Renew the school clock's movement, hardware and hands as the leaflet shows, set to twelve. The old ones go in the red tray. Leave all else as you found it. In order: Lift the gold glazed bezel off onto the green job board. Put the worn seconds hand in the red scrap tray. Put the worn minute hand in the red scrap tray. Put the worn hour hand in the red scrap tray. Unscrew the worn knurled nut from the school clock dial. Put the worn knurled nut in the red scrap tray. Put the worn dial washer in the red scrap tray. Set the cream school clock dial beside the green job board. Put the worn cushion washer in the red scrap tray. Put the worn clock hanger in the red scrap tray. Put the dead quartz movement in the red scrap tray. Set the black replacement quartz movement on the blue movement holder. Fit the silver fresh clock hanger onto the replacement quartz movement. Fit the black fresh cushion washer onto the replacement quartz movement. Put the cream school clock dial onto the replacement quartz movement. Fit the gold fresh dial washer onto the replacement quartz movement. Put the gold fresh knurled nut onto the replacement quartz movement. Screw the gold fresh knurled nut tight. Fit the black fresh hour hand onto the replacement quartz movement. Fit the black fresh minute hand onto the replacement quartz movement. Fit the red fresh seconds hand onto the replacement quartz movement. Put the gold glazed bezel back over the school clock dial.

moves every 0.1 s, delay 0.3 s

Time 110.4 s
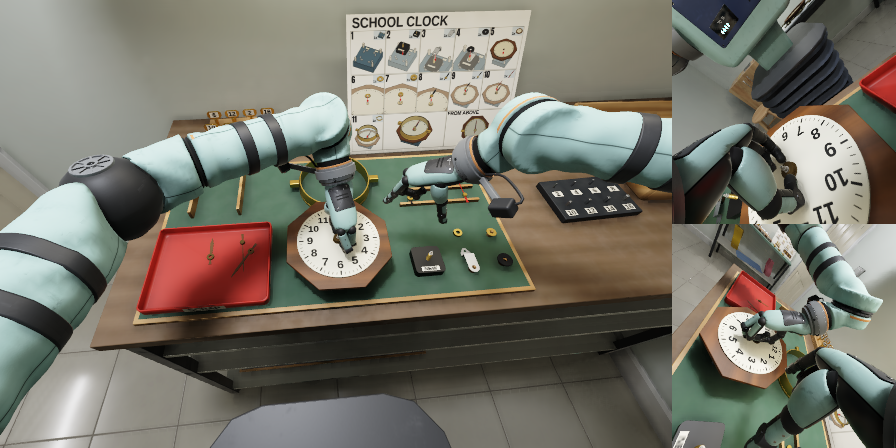C555 R534596327500600500409499542060t513489603i513587605m505536562e618543282 L503613321501600499464501593009t514476590i515446592m505463562e441560299 E495546

L499499499500495500500t501490496i501507495
L500499499500479500500t501493497i501506497m500500497
L499499499500460500500t501492497i501507497m500500497
L498499499500452500500t500491497e456502494
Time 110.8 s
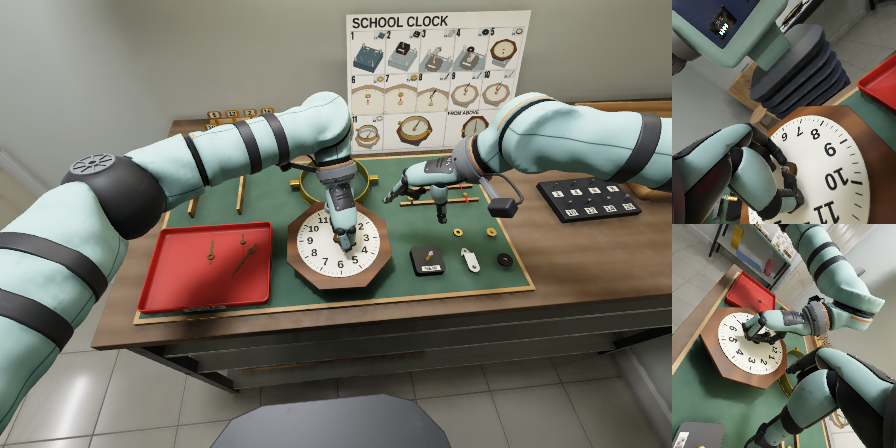C555 R534596327500600500409499541060t513489603i513587605m505536562e618543282 L503613321501600500463501593007t514475590i515449591m505463561e441560299 E495546

L499499500500450499500i502508496m500500497
L499499500500449499500t501490496
L498500500500449499500
L498500500501450499500m500500498
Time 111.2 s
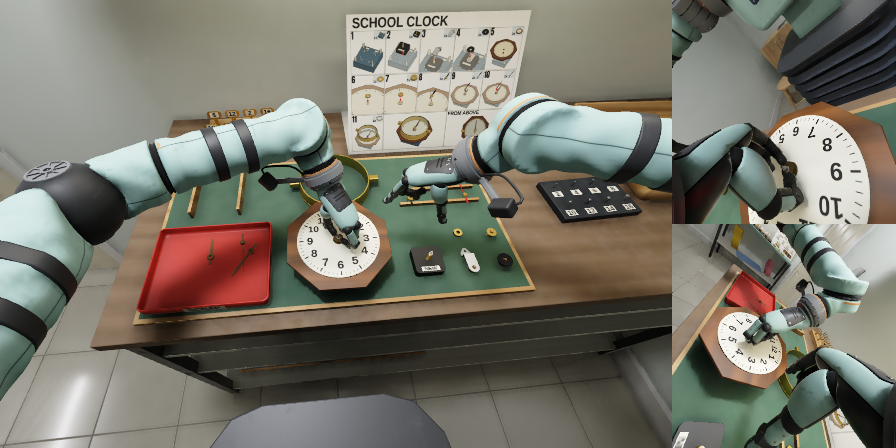C555 R534596327500600500409499541060t513489603i513587605m505536562e619543282 L503613322500600500423500563006t514475590i515449591m505463558e428561298 E495546

L498500499500451499500
L498500498500452499500
L499500498500452500500m500499498
L499500499501450499500
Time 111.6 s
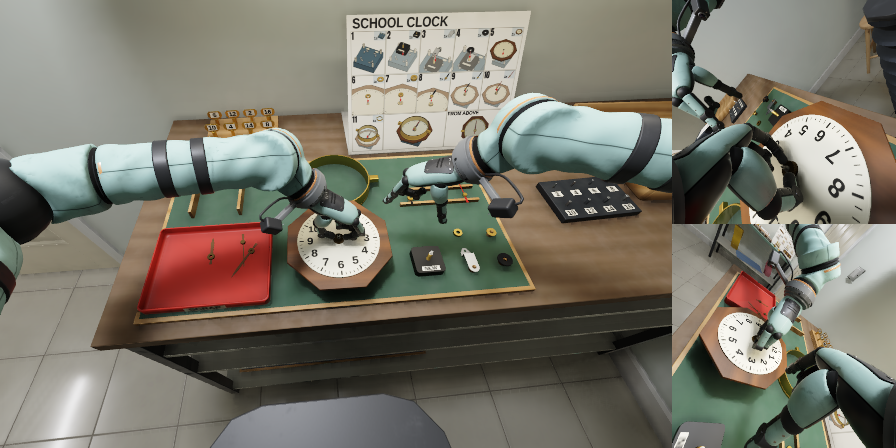C555 R534596327500600500409499541060t513489603i513587605m505536562e619543282 L503613323500600501400500491006t514474590i516449591m505463555e414555295 E495546

L499499499501449499500
L499499499501449500500
L500499499501449500500
L500499499501449501500
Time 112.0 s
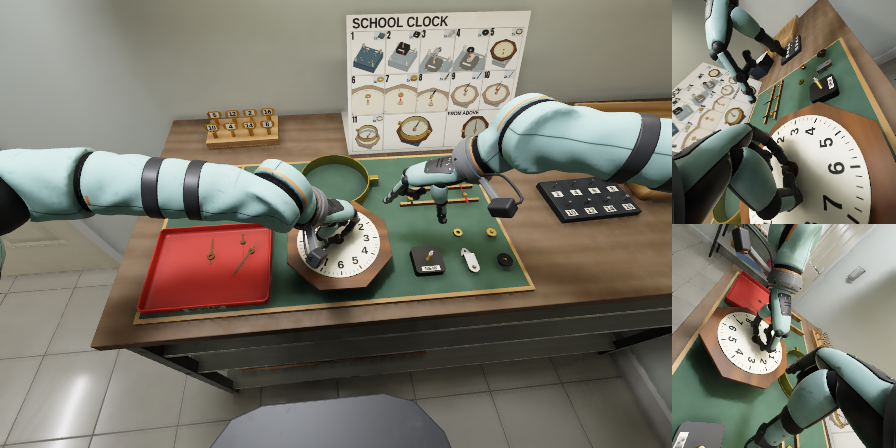C555 R534596327500600500409499541060t513489603i513587605m505536562e619543282 L503613322500600500433500426006t514474590i516449591m505462553e414554295 E495546

L500499499501450501500t502491497i500508497e549485509
L500499499501465501500t501496499i500504499
Lt500501500i501500500
L499500500501499501500i500499500
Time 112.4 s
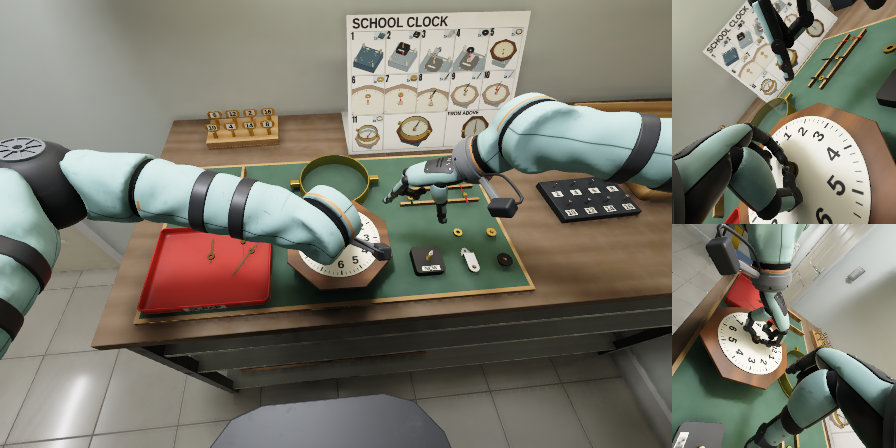C555 R534596327500600500409499541060t513489603i513587605m505536562e619543283 L502613322501600500504500400007t514474590i516449591m505462553e429554300 E495546

L499499499501503501500t500502500i500498500
L499499499500517501500t500502500i500497500
L500500500499536501500
L499499500500548500500t501500500i500498500m500501502
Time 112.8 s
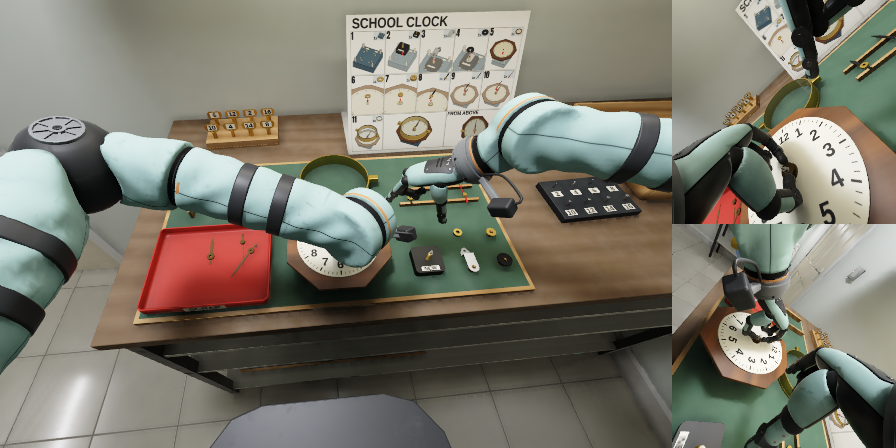C555 R534596327500600500409499542060t513489603i513587605m505536562e618543283 L502613322501600501533501406008t513475590i516449591m505462553e437550301 E495546

L499498500500551500500i499499500m500501504
L499498499500552500500i499499500m500500505
L500499499500552499500m500500504e471495491
L500499499500551499500m500500504
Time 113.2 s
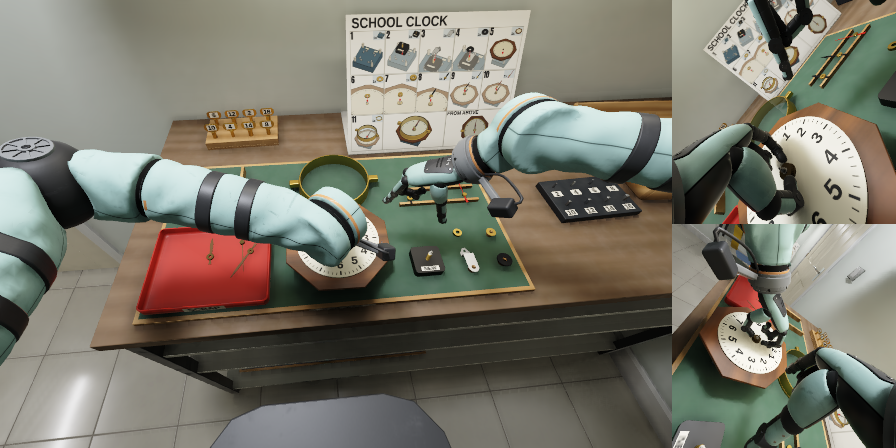C555 R534596327499600500409499541060t513489603i513587605m505536562e618543282 L502613322500600500487500401011t514477590i516446591m505462553e425556298 E495546

L500498500500550499500m500501503
L500498500500549499500m500500503e499495500
L500498501499548499500
L501497500499549499500m500500502
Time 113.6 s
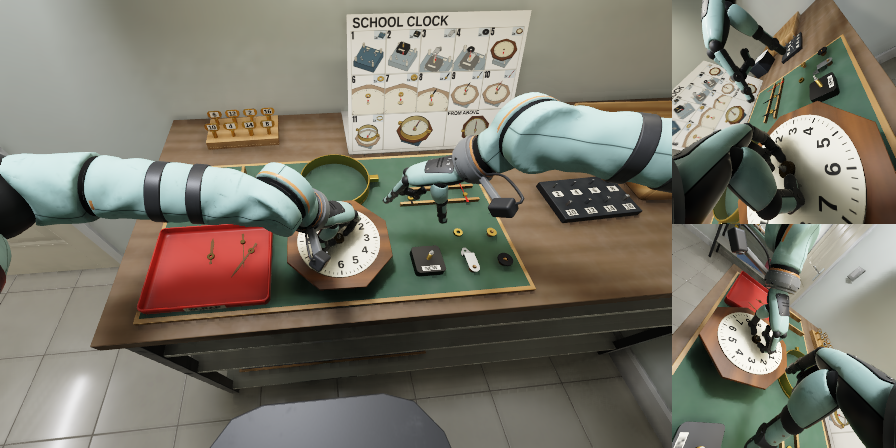C555 R534596327500600500409499542060t513489603i513587605m505536562e619543282 L503613322499600500421500439010t514476590i515445591m505463558e413554295 E495546

L502497498499551499500
L501498497499552499500i499500500
L500498497499552500500
L500498497500552500500
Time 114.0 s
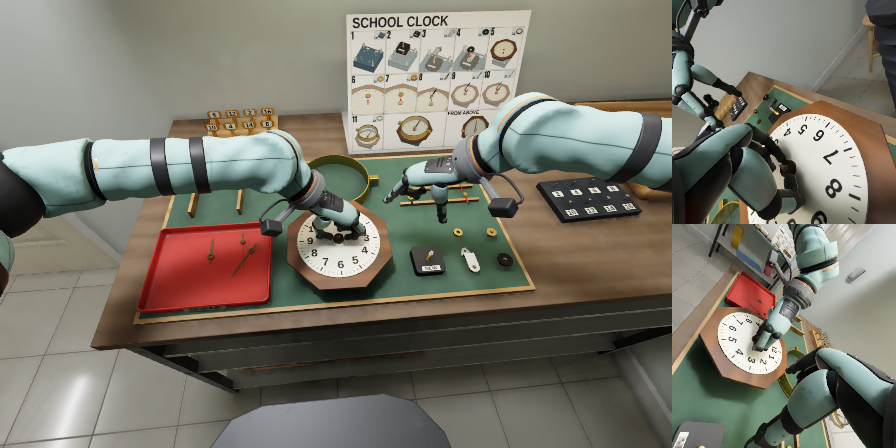C555 R534596327500600500409499542060t513489603i513587605m505536562e619543282 L503613322500600500400500508010t514476590i515445591m505463561e415556295 E495546

L500498498500552500500
L500498498500539501500t500495500i500505500
L500498498500517501500
Lt500499500i501505500
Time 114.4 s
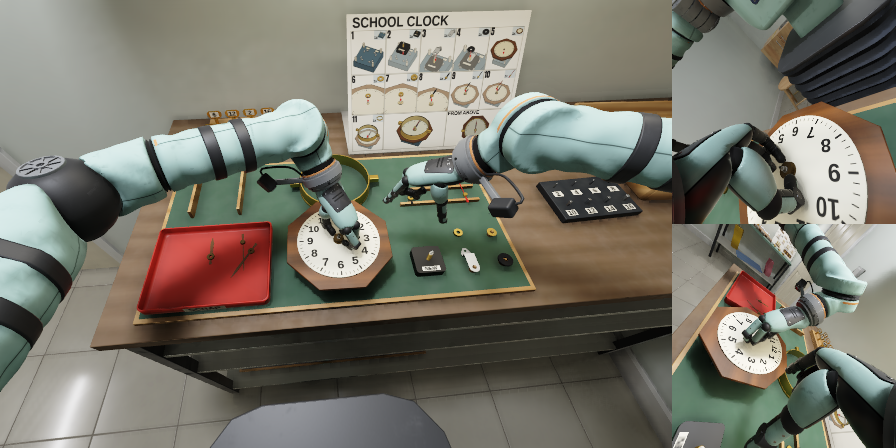C555 R534596327500600500409500542060t513489603i513587605m505536562e619543282 L503613321501600500435501576010t514476590i514445591m505464562e432560299 E495546

Li500501499
Lt501496498i501504498m500500498
Lt501492496i501506496m500500497
Lt501495498i501503498
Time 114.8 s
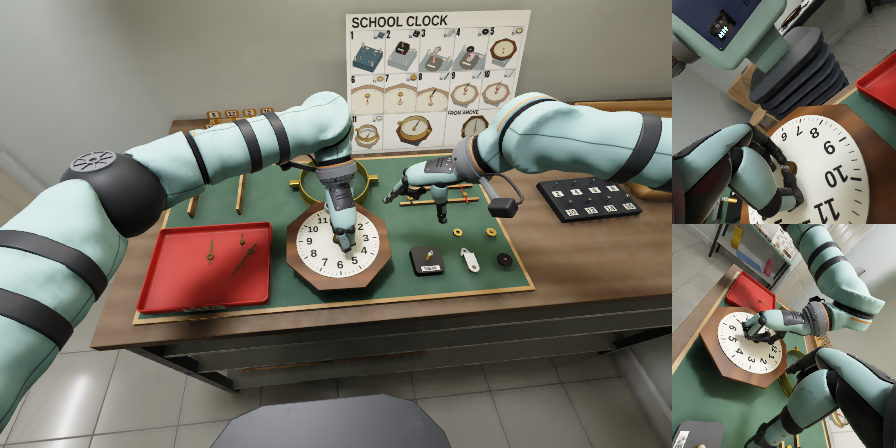C555 R534596327500600500409499541060t513489603i513587605m505536562e618543282 L503613321501600499465501594007t514475591i515448592m505464562e442559299 E495546

L499499499500488500500t500497499i500502499m500500497
L500499499500467500500t500496499m500500497
L499499499501454500500i500503499
L498499499501450499500t501495498m500500497
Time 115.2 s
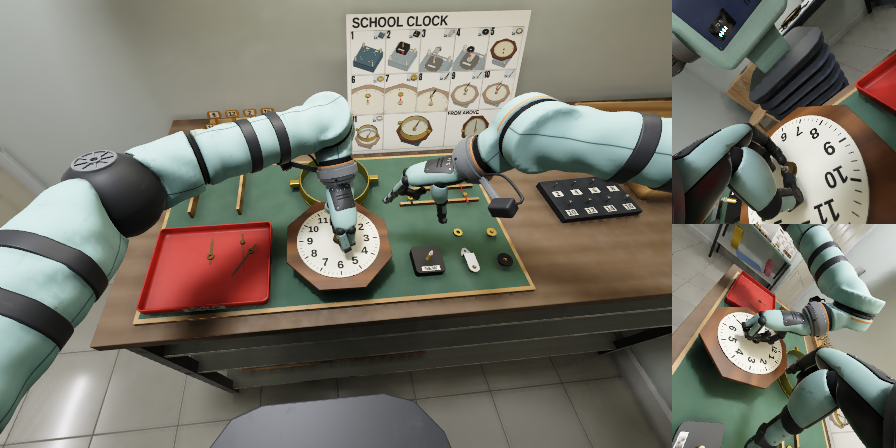C555 R534596327500600500409499541060t513489603i513587605m505536562e618543282 L503613321500600499465501594006t515475590i515449591m505464560e442559300 E495546

L499499499500448499500
L499500500500448499500t501496498i500502499
L499500500501449499500t501497499m500499500
L499499499501450499500
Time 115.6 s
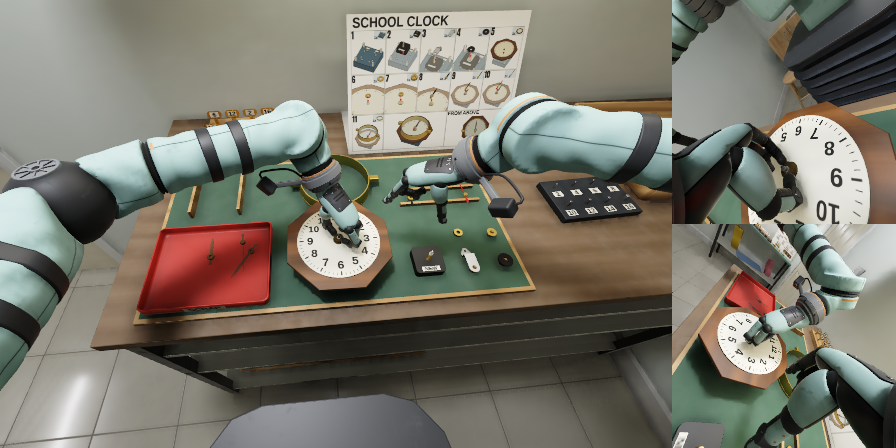C555 R534596327500600500409499541060t513489603i513587605m505536562e619543282 L504612322500600500417500556006t514475590i515449591m506464557e426561297 E495546

L499499498500451499500m500500502
L499500498500452499500i500502500
L499500499501451499500
L499499500501449499500
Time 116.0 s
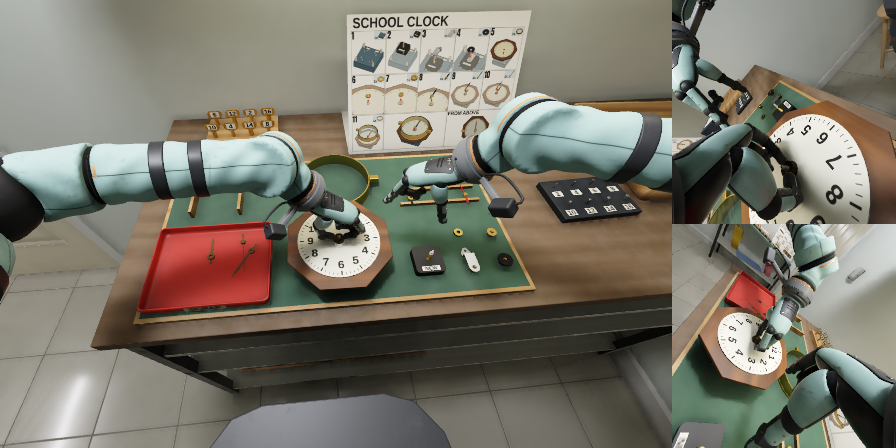C555 R534596327500600500409499541060t513489603i513587605m505536562e619543282 L503613322500600500402500482007t514475590i515449591m505463555e413554295 E495546

L499499500502448500500
L500499500502448500500
L500499499501448500500
L500499499501448501500e548489510
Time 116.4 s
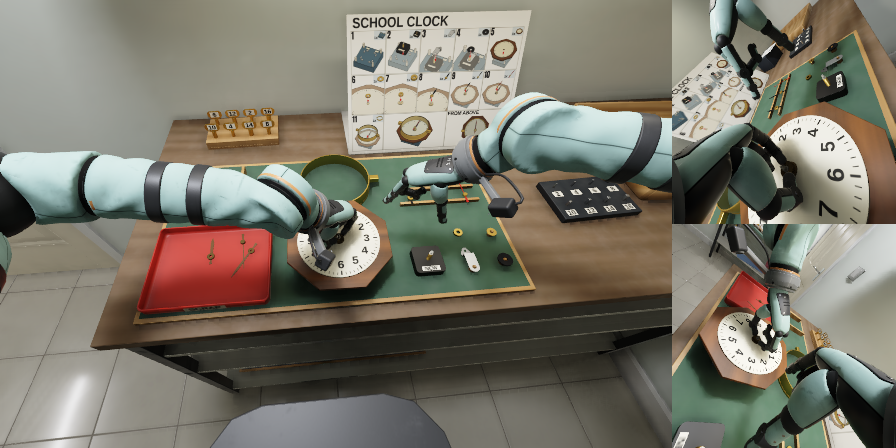C555 R534596327500600500409499541060t513489603i513587605m505536562e619543282 L503613322501600499440500420006t514474590i515449591m506463557e415554296 E495546

L500499500501457502500t500498499i500501499
L500499500501478502500t500499500i500501500
L499499500501495501500t500501500i500499500
L498499500501501500500t501502500i500499500
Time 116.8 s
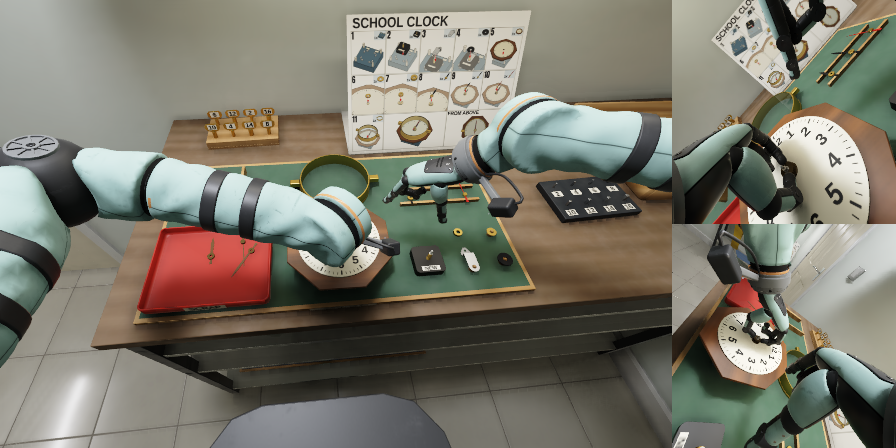C555 R534596327500600500409500541060t513489603i513587605m505536562e619543283 L502613322501600500515500401006t514475590i515449591m506463557e432553300 E495546

L498499500500510501500t501502500i500498500
L499499500500529501500
L500498500500544500500t500501500
L499498500500550500500
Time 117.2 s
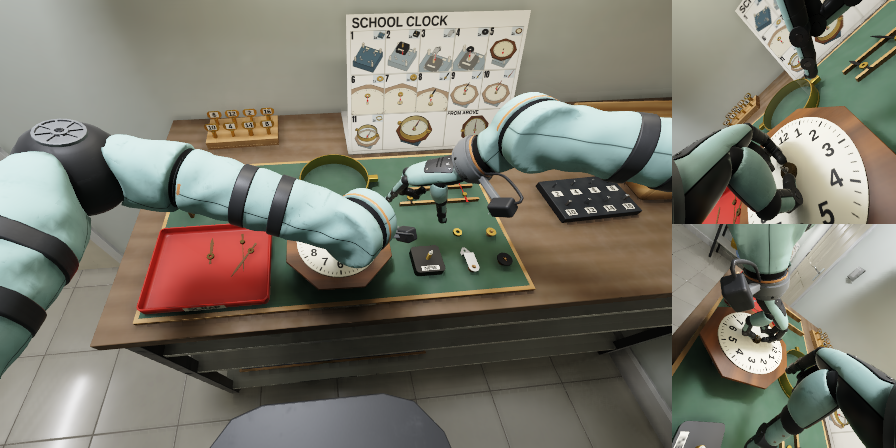C555 R534596327500600500409499541060t513489603i513587605m505536562e618543283 L502613322500600501533501406008t514476590i515448591m506463557e437551301 E495546

L499499500500552500500
L500499499500552499500e468497490
L500499499500551499500
L500499499499551500500t500499500i500499500m500500502
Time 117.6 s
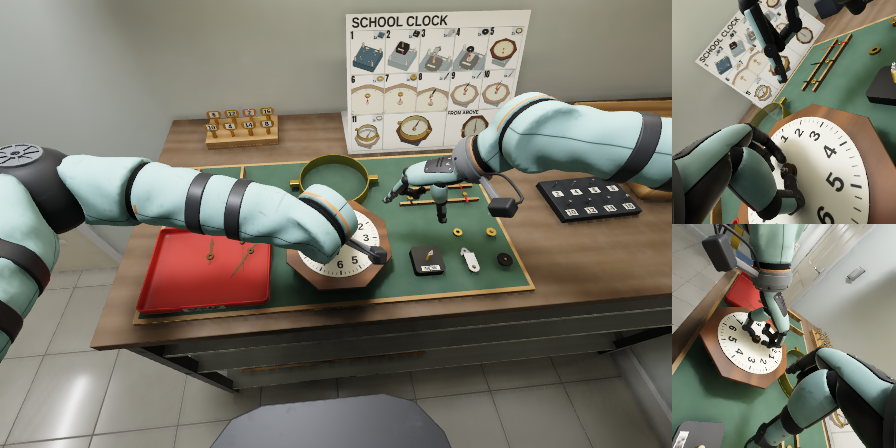C555 R534596327500600500409499541060t513489603i513587605m505536562e618543282 L502612322499600500476500403010t514477590i515446591m506463557e423557298 E495546

L500498499499550499500m500500503
L501497500500548499500m500500503e504504501
L501497500500548499500m500500503
L501498499499550499500
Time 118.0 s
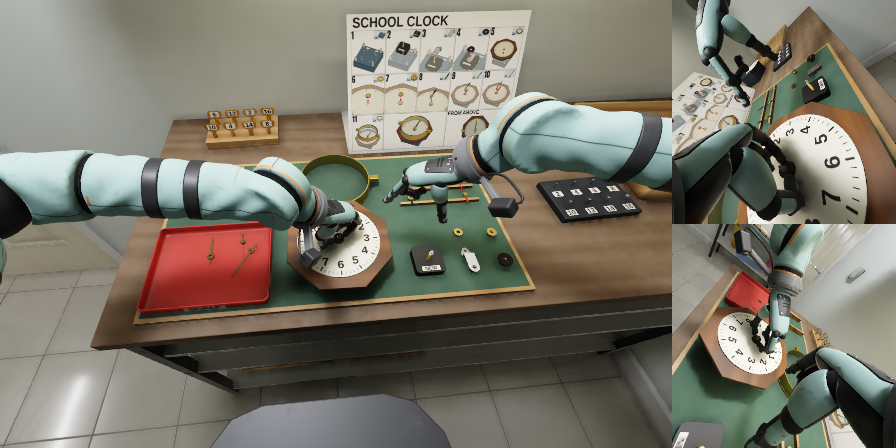C555 R534596327500600500409499542060t513489603i513587605m505536562e619543282 L503613322499600500414499448010t514477590i515446591m505463557e413553295 E495546

L501498498498551499500
L501498497498552500500
L501498497499552500500m500500501
L500498497500551500500t500500501i499499500
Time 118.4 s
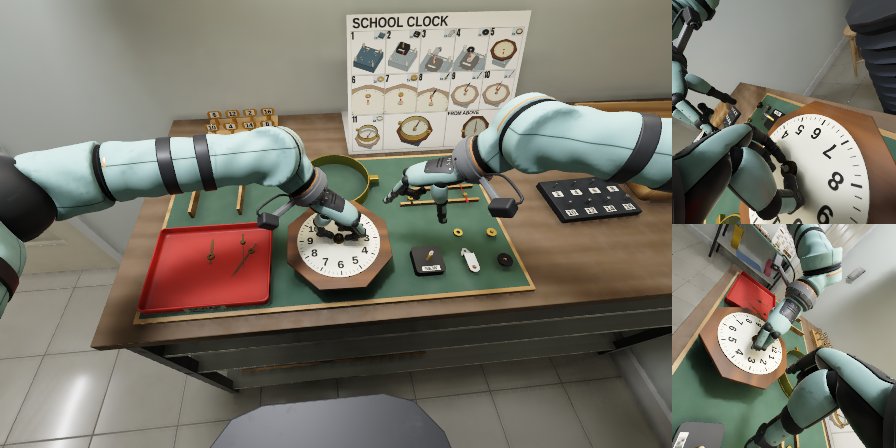C555 R534596327500600500409499542060t513489603i513587605m505536562e619543282 L503613322500600501402500520010t514476590i515445591m505463561e417558296 E495546

L500498497500546501500t501497500i500503500
L499498498500527501500t500500501i500505500
L499498499501507501500
L499499498501499501500i500501500e502504499
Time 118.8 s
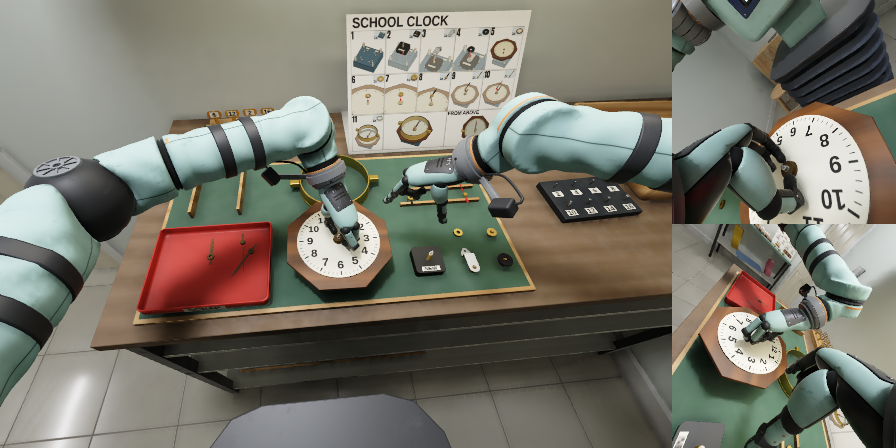C555 R534596327500600500409499542060t513489603i513587605m505536562e618543282 L503613321502600499445501583010t514476590i515445591m505464562e435560299 E495546

L498499498500498501500t500496498i500502498m500500499e501506499
L499499499500498500500t501492497i501506497m500500497e501504499
L500499499500493500500t501490496i501508496
L499498499500475500500t501492497m500500497
